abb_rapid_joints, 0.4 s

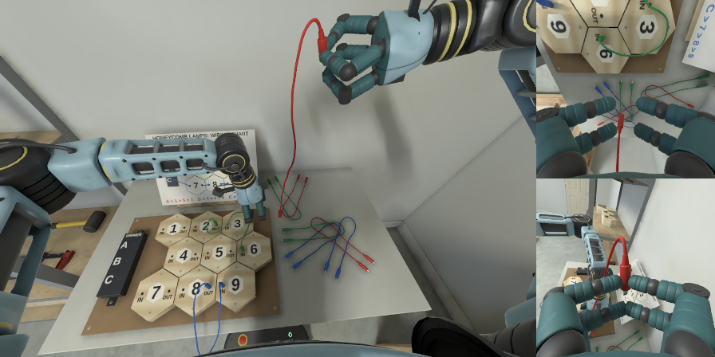R joints 79 66 -40 116 126 -58 55, 433 -106 579, 30 91 -30, 93 -21 30, 5, tips 19 -11 108, 19 10 108, -19 5 107, -19 -5 107. L joints 96 26 -101 104 -84 68 77, 423 -6 213, 0 -22 -97, 100 0 0, 20, tips 19 19 107, 19 -18 107, -19 -18 107, -19 18 107. Torso joints 771. Base. Head -5 48. Camera 133 -8 669, 67 -6 -74, -9 -100 0
T_ROB_R: MoveAbsJ [78.9,65.6,-39.9,116.1,125.9,-57.8,54.6], vmax, fine, tool0;
T_ROB_R: g_MoveTo 4.8;
T_ROB_R: Set_thumb [18.6,-10.5,107.9];
T_ROB_R: Set_index [18.6,10.4,107.6];
T_ROB_R: Set_middle [-18.6,5.2,107.1];
T_ROB_R: Set_ring [-18.6,-5.2,107.1];
T_ROB_L: MoveAbsJ [95.5,26.0,-101.2,104.3,-84.5,67.6,76.6], vmax, fine, tool0;
T_ROB_L: g_MoveTo 20.4;
T_ROB_L: Set_thumb [18.6,18.6,107.4];
T_ROB_L: Set_index [18.6,-18.0,107.2];
T_ROB_L: Set_middle [-18.6,-17.9,107.2];
T_ROB_L: Set_ring [-18.6,17.9,107.4];
Set_torso [771.0];
Set_base [0.0,0.0,0.0];
Set_head [-5.0,48.0];

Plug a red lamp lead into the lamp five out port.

T_ROB_R: MoveAbsJ [78.9,65.6,-39.8,116.1,125.9,-57.8,54.6], vmax, fine, tool0;
T_ROB_R: g_MoveTo 0.0;
T_ROB_R: Set_thumb [18.6,-3.4,103.4];
T_ROB_R: Set_index [18.6,-1.4,97.8];
T_ROB_R: Set_middle [-18.6,-4.2,99.4];
T_ROB_R: Set_ring [-18.6,4.1,99.4];
T_ROB_L: MoveAbsJ [93.2,20.8,-102.2,100.6,-86.5,65.8,78.6], vmax, fine, tool0;
T_ROB_L: g_MoveTo 23.8;
T_ROB_L: Set_thumb [18.6,19.6,109.4];
T_ROB_L: Set_index [18.6,-20.0,109.2];
T_ROB_L: Set_middle [-18.6,-19.9,109.2];
T_ROB_L: Set_ring [-18.6,19.9,109.4];
Set_base [-0.1,0.0,0.0];
